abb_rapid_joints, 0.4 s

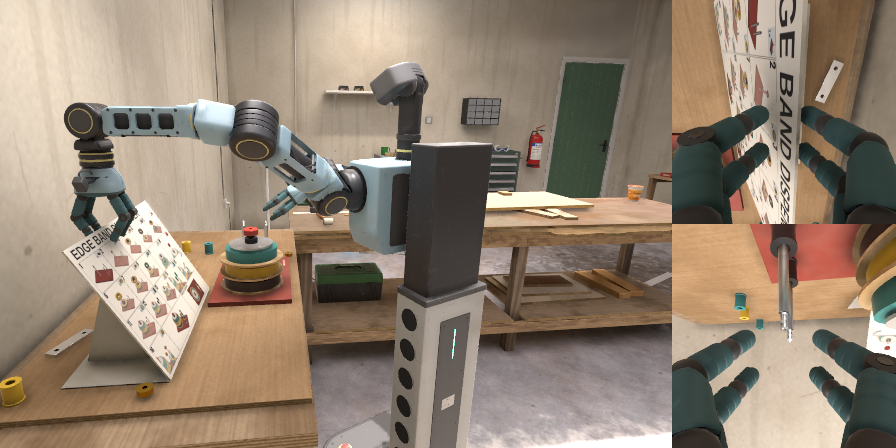R joints 73 -2 -75 101 -138 64 131, 413 248 1024, 41 70 -59, -86 50 0, 46, tips 19 -31 131, 19 31 131, -19 31 131, -19 -31 131. L joints 33 134 -61 66 -50 90 7, 131 723 1086, 0 0 -100, 41 91 0, 24, tips 19 20 131, 19 -20 131, -19 -21 131, -19 19 131. Torso joints 651. Base. Camera -781 737 1322, 82 -51 -26, -52 -85 2
T_ROB_R: MoveAbsJ [73.2,-1.6,-74.9,100.6,-137.8,64.4,130.6], vmax, fine, tool0;
T_ROB_R: g_MoveTo 45.9;
T_ROB_R: Set_thumb [18.8,-30.9,131.0];
T_ROB_R: Set_index [18.6,31.2,131.1];
T_ROB_R: Set_middle [-18.6,31.0,131.2];
T_ROB_R: Set_ring [-18.6,-30.9,131.0];
T_ROB_L: MoveAbsJ [32.8,134.0,-61.3,65.7,-49.9,89.6,7.4], vmax, fine, tool0;
T_ROB_L: g_MoveTo 23.7;
T_ROB_L: Set_thumb [18.8,19.8,130.8];
T_ROB_L: Set_index [18.6,-20.1,130.9];
T_ROB_L: Set_middle [-18.6,-21.2,130.7];
T_ROB_L: Set_ring [-18.6,18.6,131.3];
Set_torso [651.4];
Set_base [0.0,0.0,0.0];

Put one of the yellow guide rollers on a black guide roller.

T_ROB_R: g_MoveTo 46.2;
T_ROB_R: Set_thumb [18.8,-31.0,130.8];
T_ROB_R: Set_index [18.6,31.1,131.1];
T_ROB_R: Set_middle [-18.6,30.9,131.2];
T_ROB_R: Set_ring [-18.6,-30.1,130.8];
T_ROB_L: g_MoveTo 10.0;
T_ROB_L: Set_thumb [18.8,13.2,130.8];
T_ROB_L: Set_index [18.6,-12.1,130.9];
T_ROB_L: Set_middle [-18.6,-14.8,130.6];
T_ROB_L: Set_ring [-18.6,9.1,131.3];
